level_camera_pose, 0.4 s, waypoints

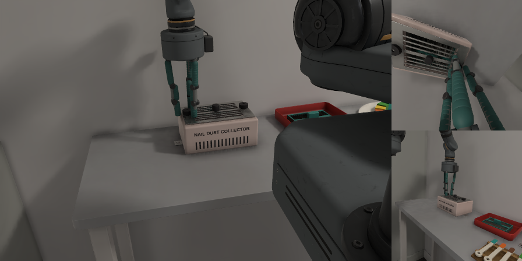R -37 320 777, 0 100 0, -31 0 -95, 35. Camera 417, -2 44 90, 100 5 0
R491580444500600500469500405035

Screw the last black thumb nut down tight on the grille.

R491568443500600500469500405080
